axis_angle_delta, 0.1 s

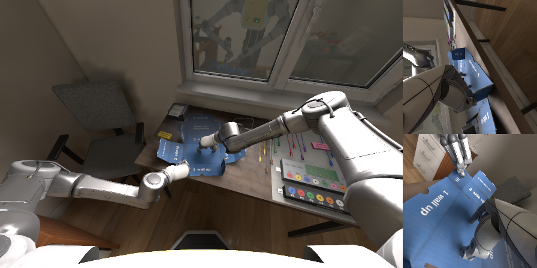R 594 -28 18, 15 0 -99, 6 100 1, 41, tips 12 10 133, 16 87 135, 7 47 75, -11 44 67. L 482 106 62, 78 16 -60, -13 99 9, 0, tips 17 -41 134, 18 -54 135, 7 -47 72, -11 -45 63. Base. Head 0 49. Camera 130 1 707, 66 0 -75, 0 -100 0

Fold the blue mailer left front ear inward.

right position: -0.1 -0.2 -1.1; rotation: 0.34 0.78 -0.52 0.5; gripper: 4.0; thumb: 0.0 0.2 0.1; index: 0.1 0.0 0.1; middle: 0.0 0.0 0.1; ring: 0.0 0.0 0.1
left position: 1.1 -0.1 0.4; rotation: -0.12 0.99 0.12 8.7; thumb: 0.3 -2.9 -1.3; index: 0.6 2.9 -1.5; middle: 0.0 0.0 -0.3; ring: 0.0 0.0 -0.2
base: 0.0 0.0 0.0
head: 0.1 0.0
